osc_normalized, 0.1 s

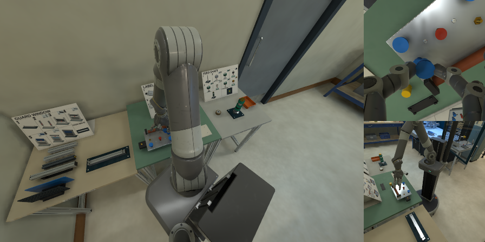R 420 -156 135, 0 -1 -100, 90 44 -1, 23, tips 0 -24 175, 30 99 175, 0 23 177, -30 95 176. Base. Head -45 53. Camera -8 104 885, 42 -43 -80, -71 -70 0

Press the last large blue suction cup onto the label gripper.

[0.070, 0.135, 0.005, 0.003, -0.002, -0.004, 0.89, 0.000, 0.000, 0.000, 0.000, 0.000, 0.000, 0.000, 0.000, 0.000, 0.000, 0.000, 0.000, 0.000, 0.000, 0.000, 0.000, 0.000]
